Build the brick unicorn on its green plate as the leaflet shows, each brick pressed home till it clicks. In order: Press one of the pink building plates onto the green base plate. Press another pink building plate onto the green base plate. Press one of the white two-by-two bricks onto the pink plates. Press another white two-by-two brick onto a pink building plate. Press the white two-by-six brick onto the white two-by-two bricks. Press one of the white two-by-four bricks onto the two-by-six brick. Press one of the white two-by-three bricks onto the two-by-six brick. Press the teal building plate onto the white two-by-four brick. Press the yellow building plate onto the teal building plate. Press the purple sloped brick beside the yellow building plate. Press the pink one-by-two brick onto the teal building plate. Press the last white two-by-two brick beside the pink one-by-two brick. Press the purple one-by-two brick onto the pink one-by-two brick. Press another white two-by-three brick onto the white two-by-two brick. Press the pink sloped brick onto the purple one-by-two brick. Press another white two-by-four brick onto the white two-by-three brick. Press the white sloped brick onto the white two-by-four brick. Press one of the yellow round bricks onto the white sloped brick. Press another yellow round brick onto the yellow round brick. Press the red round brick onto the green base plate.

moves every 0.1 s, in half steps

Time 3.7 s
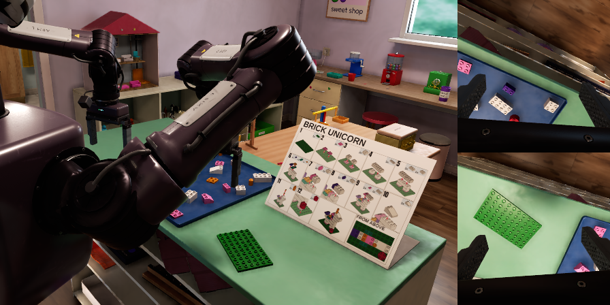C523 R498615464500600500410500543110e521532393 L424616510500600500410500543110e360532471

R500498498 L500498498
R500494498 L500494498
R498486498e499488506 L498486496e506490501
R498474498e499474506 L498474496e506474503
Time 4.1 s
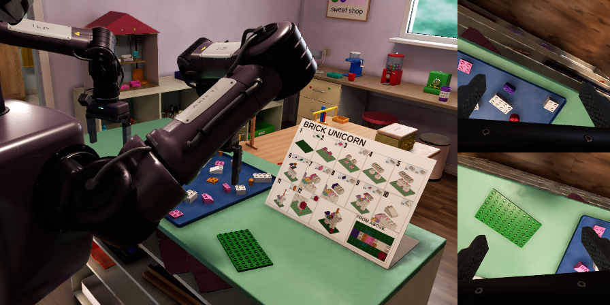C523 R498613464500600500410500543110e521531393 L424615510500600500410500543110e360531471

R498462496e499462506 L500460498e506464503
R500452496e497458504 L500452498e508458501
R500446498e497456504 L500446498e508456499
R500448498e497458504 L500448496e508458499
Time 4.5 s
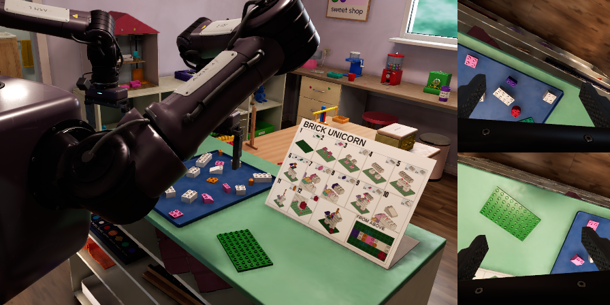C523 R498602464500600500410500543110e521521393 L424603510500600500410500543110e360521471

R500458498e497462506 L500458496e506462501
R500462496e499462506 L498462498e506464503
R500460496e499460506 L498460498e506462503
R498456498e497460506 L500456498e506460501
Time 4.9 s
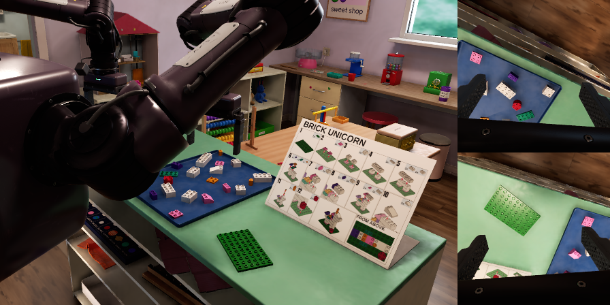C523 R498593464500600500410500543110e521512393 L424594510500600500410500543110e360512471

R498460498e497462506 L500460496e508462503
R500458496e499462506 L498458498e508462503
R500458496e499460506 L498458498e506460503
R500458498e497458506 L500456498e506460503
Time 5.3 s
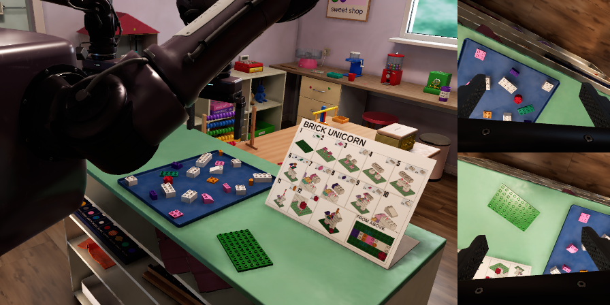C523 R498585464500600500410500543110e521503393 L424586510500600500410500543110e360503471

R500458498e497460506 L500458496e508460503
R498460498e499462506 L500462496e508462503
R498470496e501466508 L500470496e507464505
R500482496e499478508 L498482498e507478505
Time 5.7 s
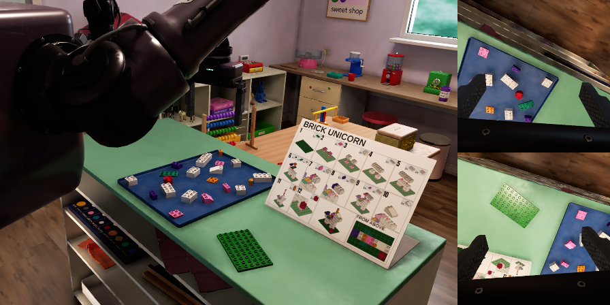C523 R498576463500600500410500543110e521494393 L424578510500600500410500543110e360494471

L498492498
hold
hold
hold
hold
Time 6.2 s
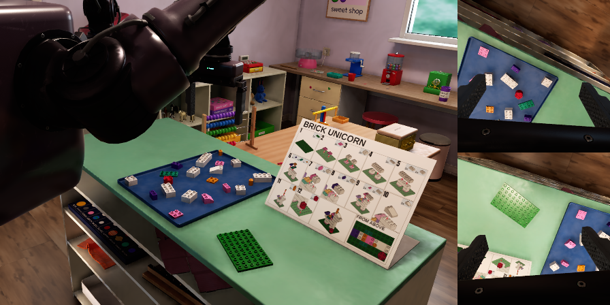C523 R498576464500600500410500543110e521493393 L424578510500600500410500543110e360493471

B500501499
B501503494
R498498498 B502507485
B503512476
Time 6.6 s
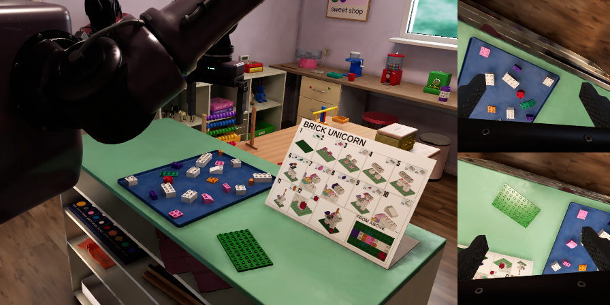C523 R499576462500600500411500545110e520493392 L426577511500600500411500545110e361493473

B504517468
B505520461
B506524453
B507527446
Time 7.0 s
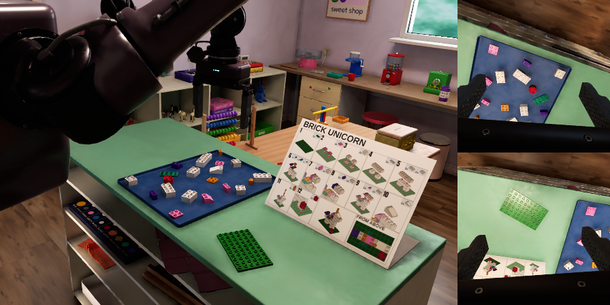C523 R502576458500600500417500555110e516493385 L435578514500600500417500555110e367493484

B508530440
B509533435
B510535430
B511537425
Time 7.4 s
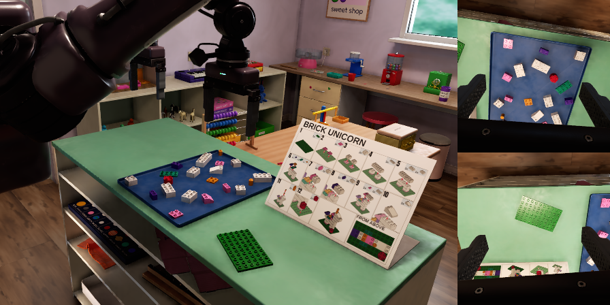C523 R507576448500600500429500571110e505493374 L452577516500600500429500571110e379493501

B512539423
B512540420
B512540419
B512540419
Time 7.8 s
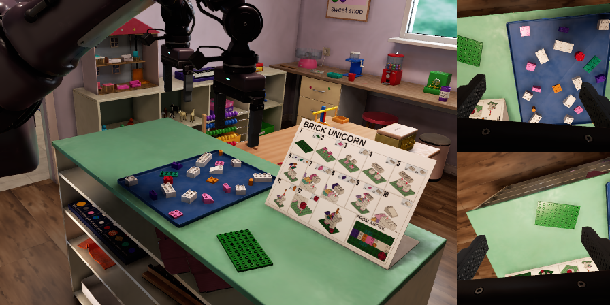C523 R510576435500600500448500586110e491493363 L473578515500600500448500586110e399493517

B512540420
B512539421
B511538424
B511537427
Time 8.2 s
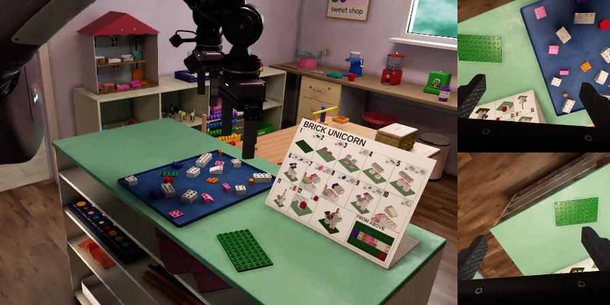C523 R510576422500600500471500596110e474493357 L494578508500600500471500596110e422493528

B510535431
B509532436
B508529442
B507526449
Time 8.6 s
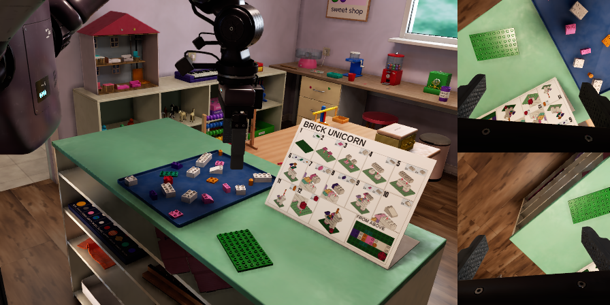C523 R508576413500600500488500599110e459493355 L507578500500600500488500599110e442493533

B506522455
B505518463
B503514471
B502511480
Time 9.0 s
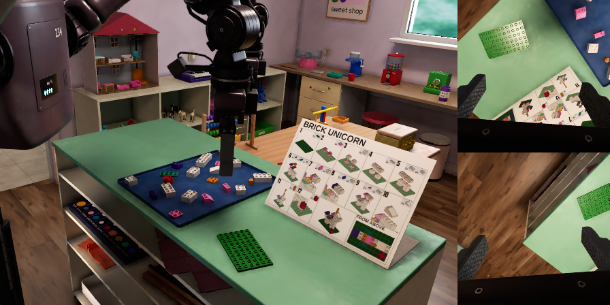C523 R505576406500600500502500600110e450493355 L517578492500600500502500600110e455493534

B501506488
L496498499
hold
hold
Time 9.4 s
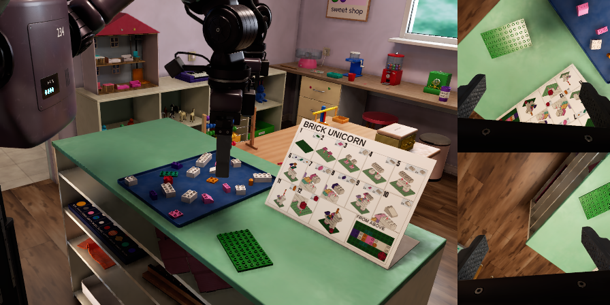C523 R504576405500600500504500600110e449493355 L518578491500600500504500600110e457493534

hold
hold
hold
L481518506500510500460
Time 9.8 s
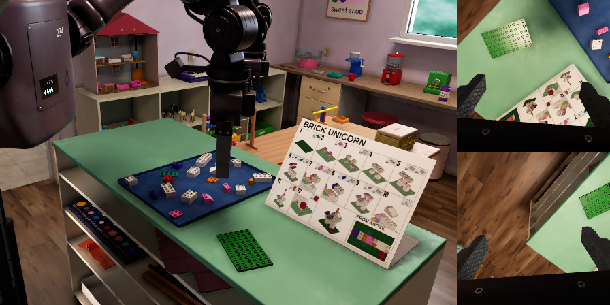C523 R504576404500600500504500600110e449493355 L518578491500600500504500600110e457493534

L463540511500520500460
L446560517500524500460
L436572520500522500500
L430578523500522500500e494544551
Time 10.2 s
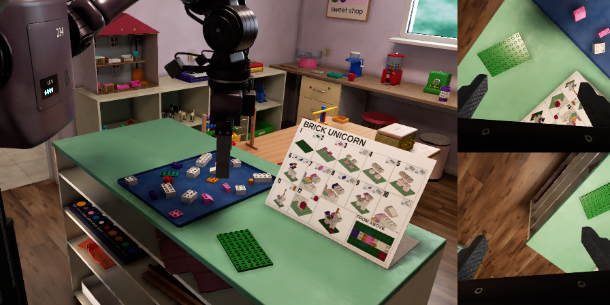C523 R504576404500600500504500600110e449493355 L507590494500600500520500598099e454498543

L430578521500524500460
L430578521500524500460e494552545
L432578521500522500462e492556545
L432578521500522500500e491560541
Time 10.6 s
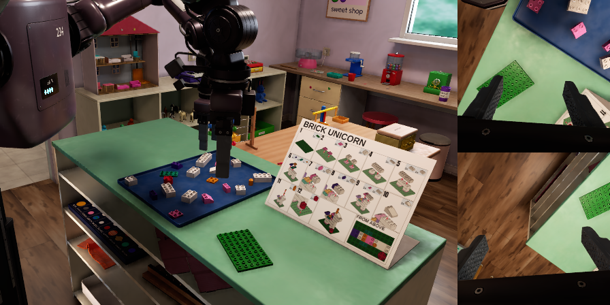C523 R504576405500600500504500600110e449493355 L493608499500600500537500593068e452509554

L432578521500524500500e490560535
L434578518500524500500e488568536
L436580518500522500500e488572530
L442578517500522500500e483572528
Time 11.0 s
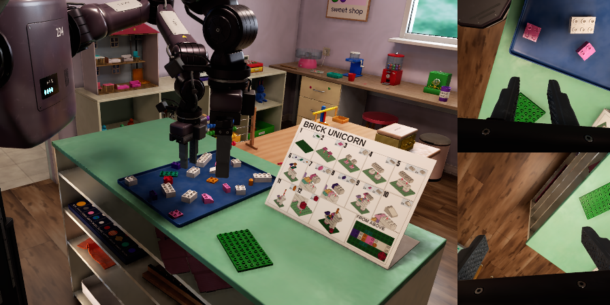C523 R504576405500600500504500600110e449493355 L478625503500600500553500585032e449524562

L451572514500524500500e486560520
L467556508500522500500e495540509
L480542502500520500500e500530502
L490522501500514500500
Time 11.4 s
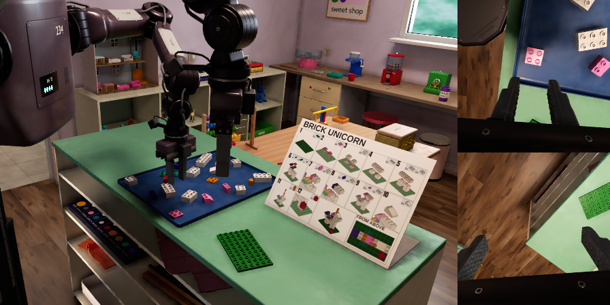C523 R504576405500600500504500600110e449493355 L471639505500600500567500575032e447534565

hold
hold
hold
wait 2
L498498498
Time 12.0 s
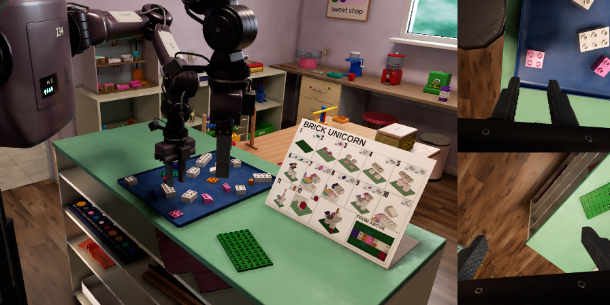C523 R504576405500600500504500600110e449493355 L471640505500600500568500573032e446535565

L498498496
hold
hold
hold
L496522500500502498500
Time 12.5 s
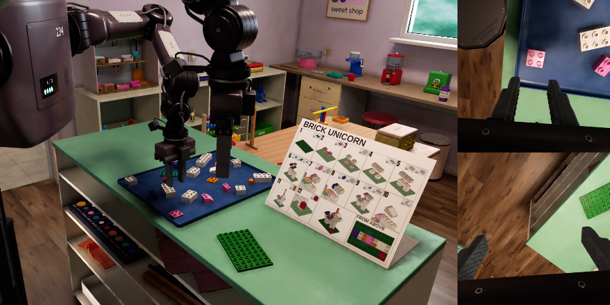C523 R504576405500600500504500600110e449493355 L471639505500600500568500573032e446535565

L496546502500504498500
L496562502500506500500e511536493
L500564502500506500500e512542486
L498554502500506500500e511532489
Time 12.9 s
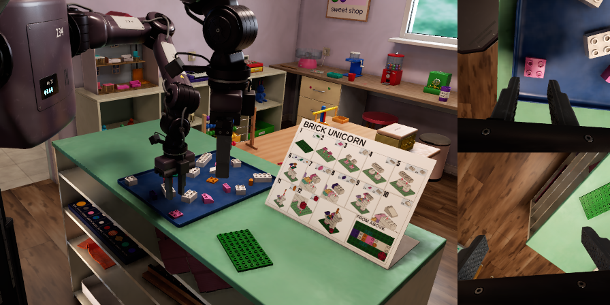C523 R504576405500600500504500600110e449493355 L470652505500600500571500570032e448541563

L498538502500506500500e511516491
L498520500
hold
hold
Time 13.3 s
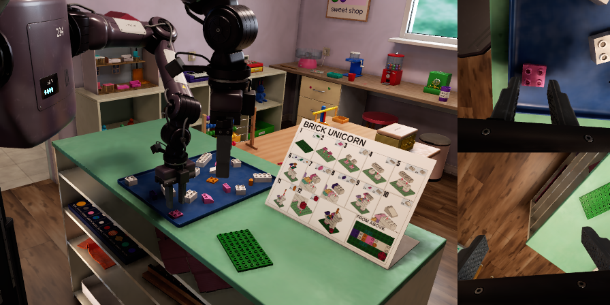C523 R504576405500600500504500600110e449493355 L470658506500600500573500568032e450544562

hold
L498514498
L498530498
L498532498
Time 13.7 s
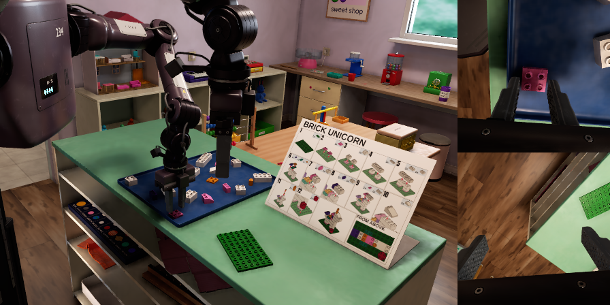C523 R504576405500600500504500600110e449493355 L470662506500600500573500568032e450545561

L500524500500502498500
L498514500
hold
hold
hold
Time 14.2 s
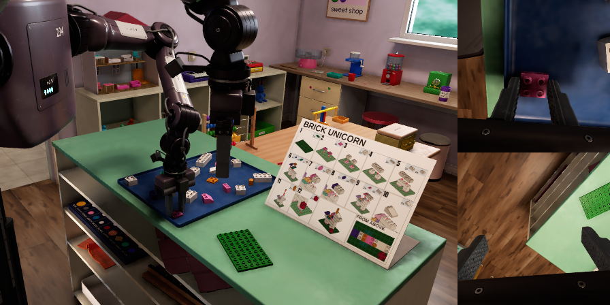C523 R504576405500600500504500600110e449493355 L470665506500600500574500568032e451547560

L500498498500500500468
hold
hold
hold
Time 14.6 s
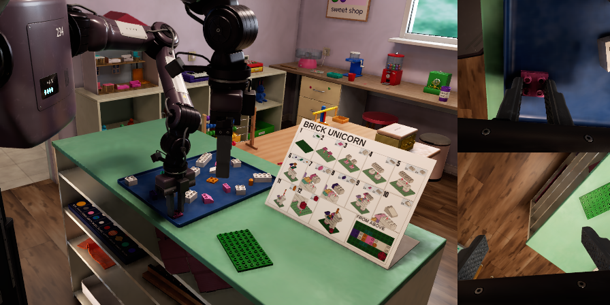C523 R504576405500600500504500600110e449493355 L471665506500600500574500568024e451547560

hold
hold
L496474500
L501452496
L528448478500506500500
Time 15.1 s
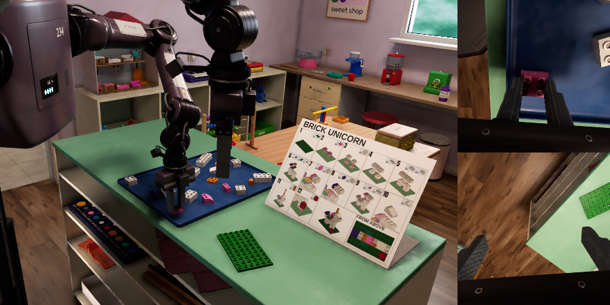C523 R504576405500600500504500600110e449493355 L471661506501600500574500568024e450545562

L556458461502514502500
L574470448502516502500
L582480443500516500500
L582490443500516498500
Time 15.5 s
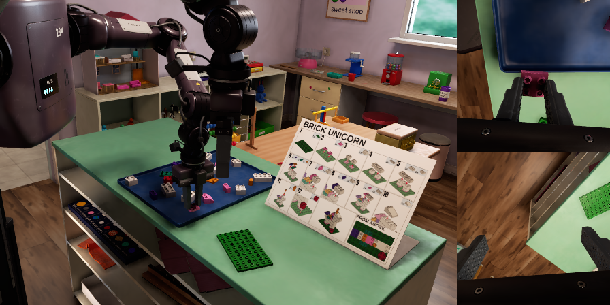C523 R504576405500600500504500600110e449493355 L486653496500600500581500559024e460543552

L580496444500516498500
L580502444500518500500
L580506446500518500500e546506416
L574508450500516498500e540504416
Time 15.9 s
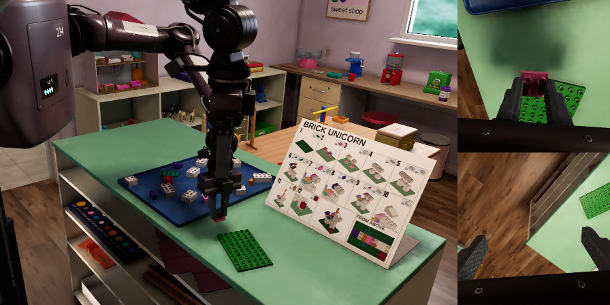C523 R504576405500600500504500600110e449493355 L504653484499600500588500548024e470544536

L565508456500516498500
L550506466500516498500
L534504478500516498500
L515502490
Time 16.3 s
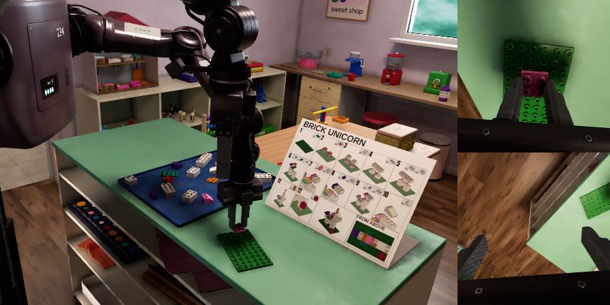C523 R504576404500600500504500600110e449493355 L516655476500600500592500538024e475546524

L502500498500504500500
hold
hold
hold
hold
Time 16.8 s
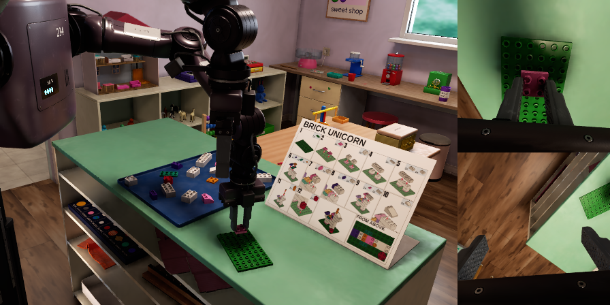C523 R504576404500600500504500600110e449493355 L517655475500600500594500535024e475546523

L498498502
L497498504
hold
hold
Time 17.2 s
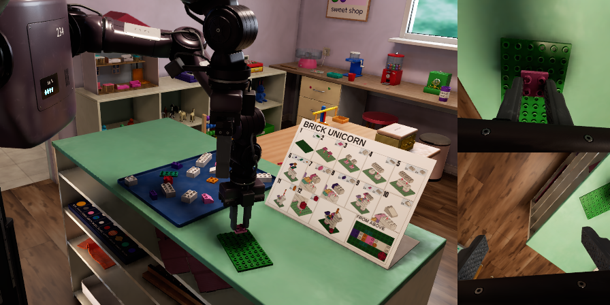C523 R504576404500600500504500600110e449493355 L517655476500600500594500535024e475546523

hold
L500512498
L500526498
L498530498
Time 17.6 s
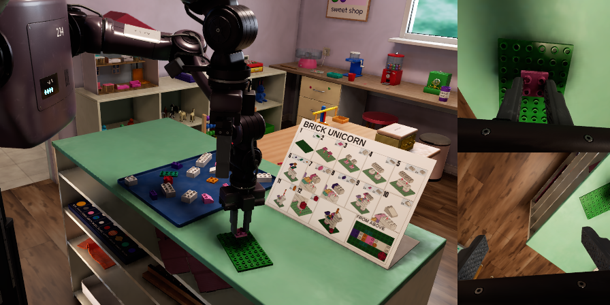C523 R504576404500600500504500600110e449493355 L517659476500600500594500535024e475548522

L498522496
L498510498
hold
hold
hold
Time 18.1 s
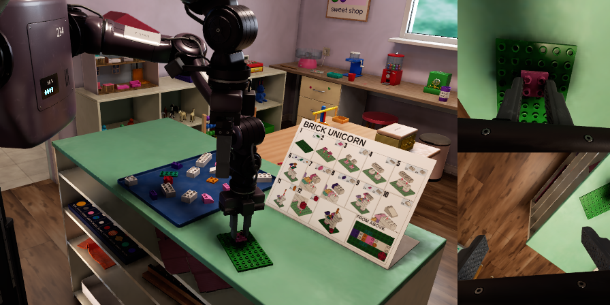C523 R504576404500600500504500600110e449493355 L517661475500600500594500535024e475550521

hold
L498500500
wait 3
L496500500
L496502500
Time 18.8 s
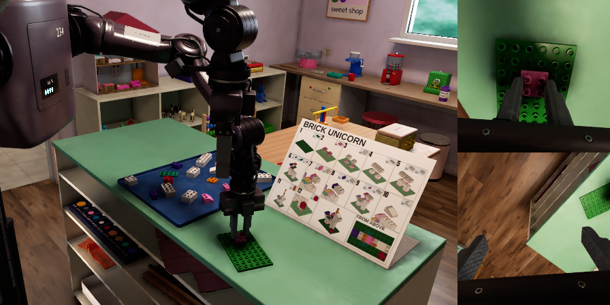C523 R504576404500600500504500600110e449493355 L517662475500600500594500535024e475550520

L496502500
L498502500
L498500500
hold
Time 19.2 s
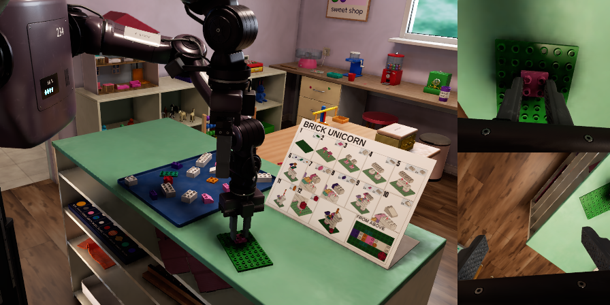C523 R504576404500600500504500600110e449493355 L517663475500600500594500535024e475550520

hold
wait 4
L498504500
L498512500500502500500
L498518500
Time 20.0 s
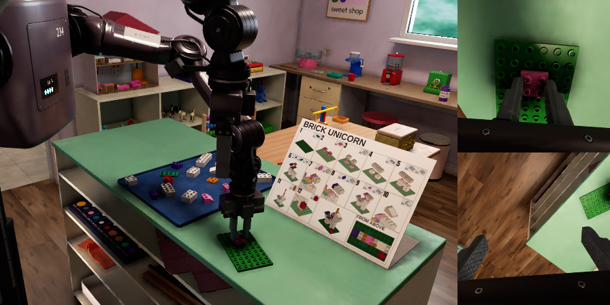C523 R504576404500600500504500600110e449493355 L517663475500600500594500535024e475551520

L498520500
L498520500
hold
L498512500
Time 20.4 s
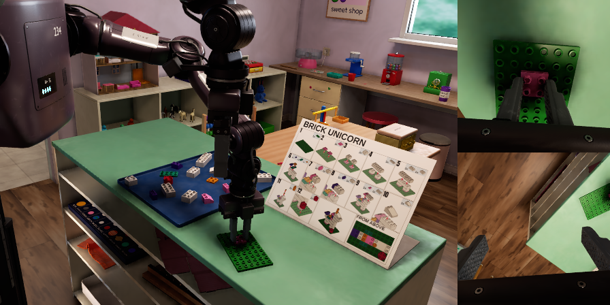C523 R503576405500600500504500600110e449493355 L517664475500600500594500535024e475552519

L498504500
L498502500
hold
hold
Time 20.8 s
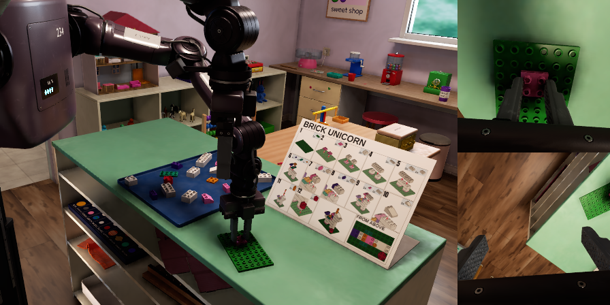C523 R504576404500600500504500600110e449493355 L518664475500600500594500534024e475552519

L494500503500500500513
L494498503
L496498500
hold
